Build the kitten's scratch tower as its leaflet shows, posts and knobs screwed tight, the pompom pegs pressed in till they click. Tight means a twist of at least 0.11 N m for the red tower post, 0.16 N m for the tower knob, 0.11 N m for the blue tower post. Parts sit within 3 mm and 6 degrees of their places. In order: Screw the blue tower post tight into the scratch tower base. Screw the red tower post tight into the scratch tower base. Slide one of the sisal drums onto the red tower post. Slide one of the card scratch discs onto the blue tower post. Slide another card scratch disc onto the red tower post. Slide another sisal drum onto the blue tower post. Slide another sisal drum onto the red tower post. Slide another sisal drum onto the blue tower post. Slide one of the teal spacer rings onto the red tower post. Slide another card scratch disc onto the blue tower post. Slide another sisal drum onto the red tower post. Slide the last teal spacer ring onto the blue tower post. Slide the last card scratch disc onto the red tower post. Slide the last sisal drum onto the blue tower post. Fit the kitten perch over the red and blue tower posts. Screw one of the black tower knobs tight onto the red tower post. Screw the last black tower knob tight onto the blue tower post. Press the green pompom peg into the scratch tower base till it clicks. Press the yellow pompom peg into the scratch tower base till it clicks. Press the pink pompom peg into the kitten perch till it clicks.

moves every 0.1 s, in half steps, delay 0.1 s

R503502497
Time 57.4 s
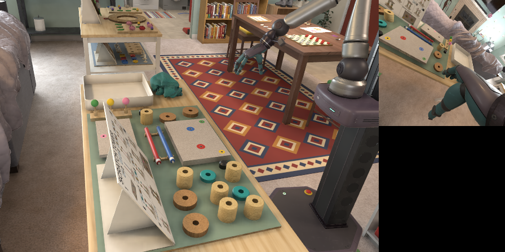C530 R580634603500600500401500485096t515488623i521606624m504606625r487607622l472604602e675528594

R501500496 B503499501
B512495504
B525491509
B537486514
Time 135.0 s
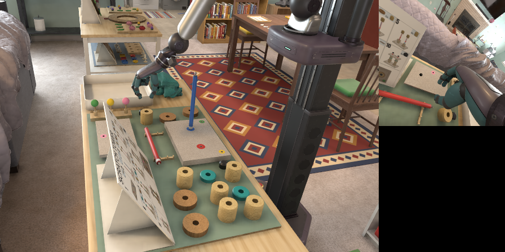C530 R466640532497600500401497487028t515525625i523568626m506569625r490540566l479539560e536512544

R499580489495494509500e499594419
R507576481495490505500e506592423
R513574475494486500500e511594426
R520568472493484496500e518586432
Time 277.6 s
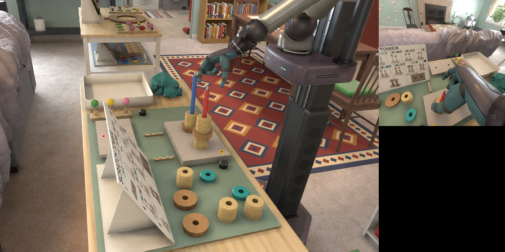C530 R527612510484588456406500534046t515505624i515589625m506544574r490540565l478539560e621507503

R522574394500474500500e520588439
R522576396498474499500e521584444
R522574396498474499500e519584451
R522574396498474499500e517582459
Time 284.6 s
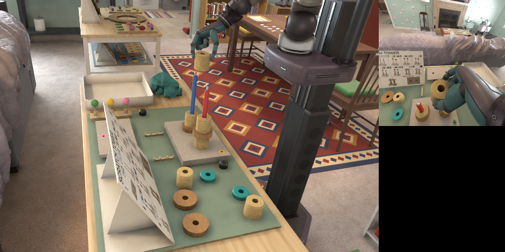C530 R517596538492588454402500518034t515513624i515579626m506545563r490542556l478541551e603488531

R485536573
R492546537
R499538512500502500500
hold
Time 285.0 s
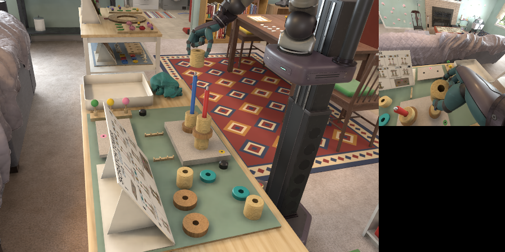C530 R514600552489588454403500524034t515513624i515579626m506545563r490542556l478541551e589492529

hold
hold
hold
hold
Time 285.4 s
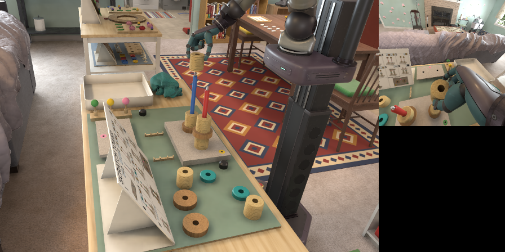C530 R514603553489588454403500524034t515513624i515579626m506545563r490542556l478541551e586494527

R500512500
R501524498e472526474
R501536498e461536469
R501538498e458536470
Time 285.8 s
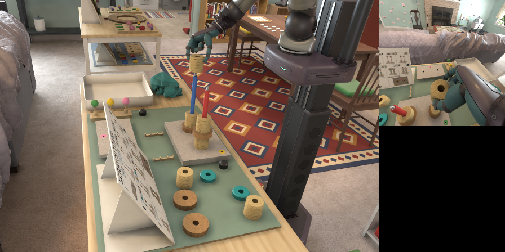C530 R514605552489588454403500524034t515513624i515579626m506545563r490542556l478541551e584496526

R502538501
R501536502
R503538505
R501544502
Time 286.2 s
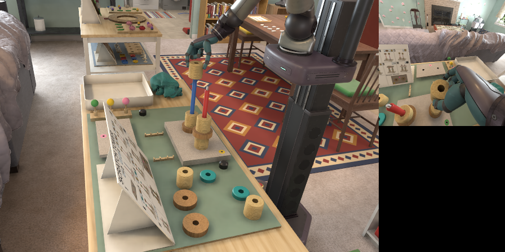C530 R514612552489588454403500524034t515513624i515579626m506545563r490542556l478541551e576502521

R501564502e439566471
R501586502e422592467
R501604502e412612466
R501614502e414622473
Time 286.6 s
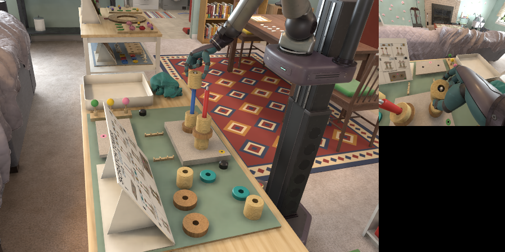C530 R514624552489588454403500524034t515513624i515579626m506545563r490542556l478541551e566512517

R503618503e422624481
R503614503e435620487
R503594503
R503570503
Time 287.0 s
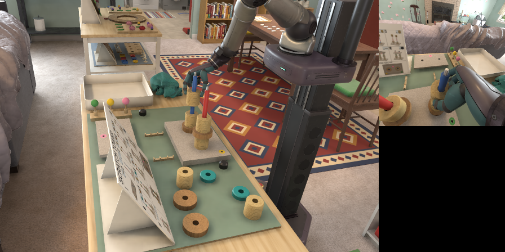C530 R514644552489588454403500524034t515513624i515579625m506545563r490542556l478541551e553533513

R503550503
R503536503
R501522502
hold
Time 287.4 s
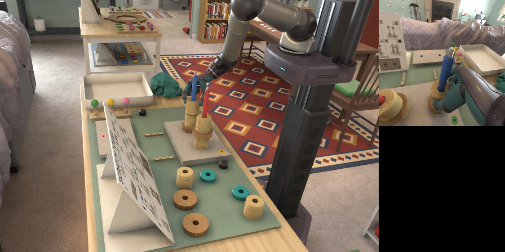C530 R514653552489588454403500524034t515513624i515579625m506545563r490542556l478541551e547544513

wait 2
Rt501507500i501493500
Rt499500500i500499500
Rt500498500i500502500
R501496502t500496500i500504500
R501472502t500492500i500509500m500499503r500499502l500499501e512476495
R501440502t500498500i500503500m500499505r500498503l501498502e526444495
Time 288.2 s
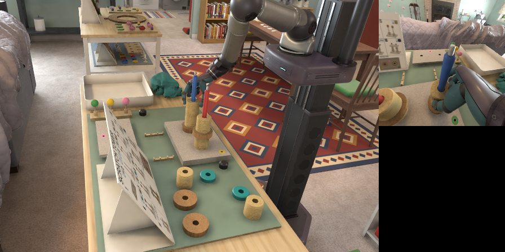C530 R514653552489588454403500524039t515509624i515582626m506545563r490542556l478541551e547545513

R502402501t500496500i500506500m500499507r500499506l500498505e546406500
R502378501m500500506r500499504e562376508
R502364501m500500505l500500503e581358515
R503364495m500500504r500500502l501500502e600356522
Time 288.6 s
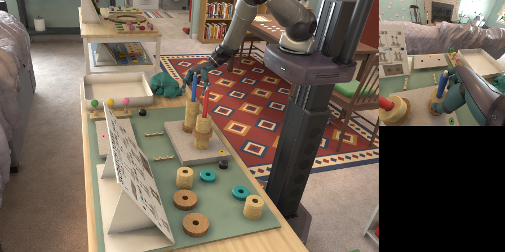C530 R514637552489588454403500524047t515504624i515589626m506544571r490540562l478539556e553532513

R509380467r500500502e624366517
R517400436r500500502l501500502e644384510
R524434401500498500500r500500502l500500502e647416494
R530464382r500500502e637446483
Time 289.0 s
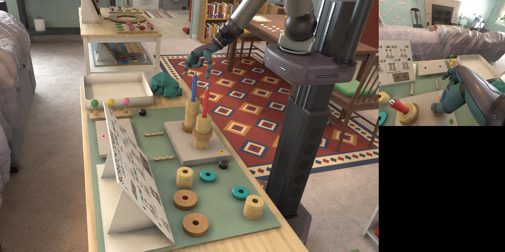C530 R515617545489588454403500524048t515504624i515589626m506543574r490540564l479539558e573508516

R531484370r500500502l500500502e625470475
R532492366500498500500e616484477
R534492366e610490482
R533492368e602496484
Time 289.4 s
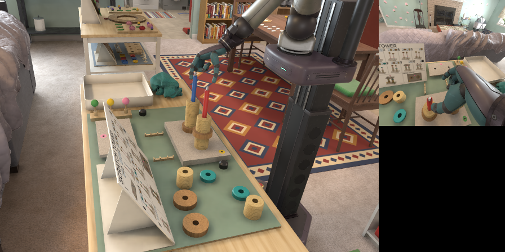C530 R520614522489588454403500523048t515504624i515589626m506543574r490540566l479539560e596501512

R533490368500498500500e594500488
R531492368
R531494368
R531502370499498502500
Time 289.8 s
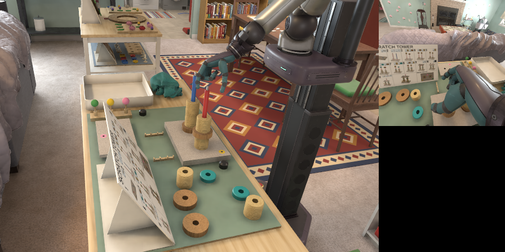C530 R526612499490588455403500523048t515504624i515589626m506543574r490540566l479539560e612500510

R528532387
R524568411
R514604446
R506624477e507630403
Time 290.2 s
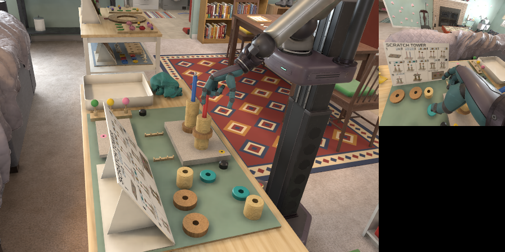C530 R530619480489588455402499522048t515504624i515589626m506543574r490540566l479539560e622507503

R501634496e501644409
R501636504e500650421
R501638504e501652436
R501638504e501652449
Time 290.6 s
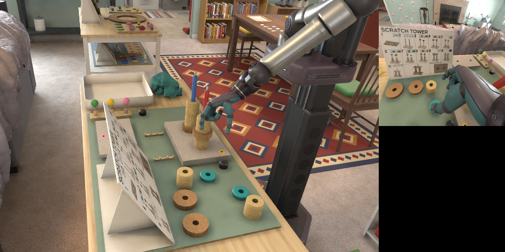C530 R531642478489588455402499522048t515504624i515589626m506543574r490540566l479539560e622531488

R501636504e506650462
R501630504e502642476
R503612505e506620487
R501584502e504590493
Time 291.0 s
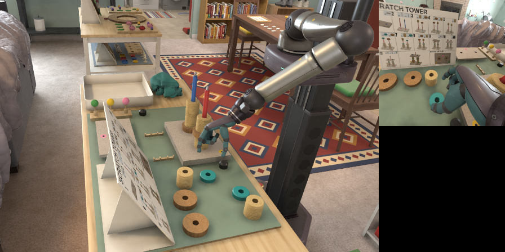C530 R531666478489588454402500522048t515504624i515589626m506543574r490540566l479539560e622556480

R501550502e504554499
Re502526501
hold
hold
